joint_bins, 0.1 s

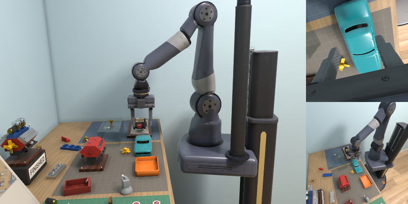R joints -18 7 117 0 56 96, 325 89 99, 1 0 -100, -98 -21 -1, 61. Torso joints 464. Base. Camera 82 1093 426, 18 -96 -22, -98 -18 -3

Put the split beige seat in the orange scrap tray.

144 129 126 128 129 112 125 128 128 128 128
